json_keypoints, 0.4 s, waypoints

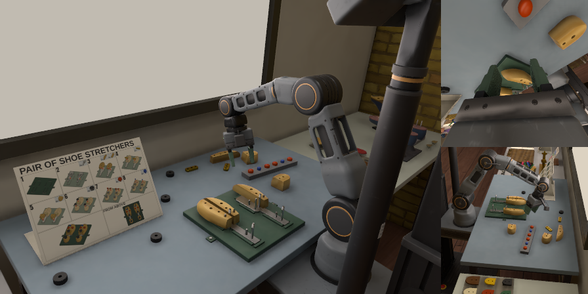R 480 7 93, -33 -4 -94, -50 -84 21, 55. Base. Camera -316 730 600, 72 -57 -40, -60 -80 5
{"arm": {"points": [519.7, 11.4, 205.7, 498.8, 38.5, 84.8, 461.2, -24.2, 100.3]}, "base": [0.0, 0.0, 0.000]}

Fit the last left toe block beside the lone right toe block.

{"arm": {"points": [602.1, -40.4, 210.7, 616.8, -26.4, 86.6, 550.2, -58.4, 97.6]}}
